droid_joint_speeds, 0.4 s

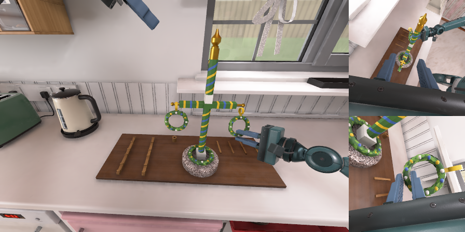R joints 79 82 -95 119 113 -1 -110, 509 -239 145, 75 61 -25, 32 -2 95, 16. L joints 124 26 -79 60 -48 87 -28, 503 53 487, 14 -70 -70, -98 -20 0, 44. Torso joints 372. Base. Head 0 31. Camera 119 0 461, 86 0 -51, 0 -100 0

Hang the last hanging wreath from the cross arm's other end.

[-0.02, 0.09, -0.14, 0.35, 0.46, 0.80, -0.97, 1.00, 0.00, 0.00, 0.00, 0.00, 0.00, 0.00, 0.00, 0.60, 0.000, 0.000, 0.000, 0.000, 0.00, 0.00]
